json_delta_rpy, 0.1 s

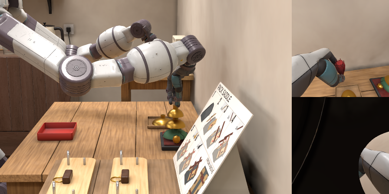R 827 -192 180, 0 -1 -100, -12 99 -1, 26, tips 22 34 153, 34 81 155, 8 80 155. L 856 112 254, 4 -40 -91, -100 -9 -1, 0, tips 23 -44 153, 25 -74 154, 9 -56 78. Base. Camera 492 -1942 590, 12 97 -22, 99 -12 0

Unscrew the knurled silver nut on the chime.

{"right": {"position": {"x": 0.7, "y": 1.2, "z": -0.3}, "rotation": {"roll": -0.2, "pitch": -0.3, "yaw": -11.2}, "grip": 0.34, "index": {"index_x": 0.9, "index_y": -1.8, "index_z": -0.1}}}
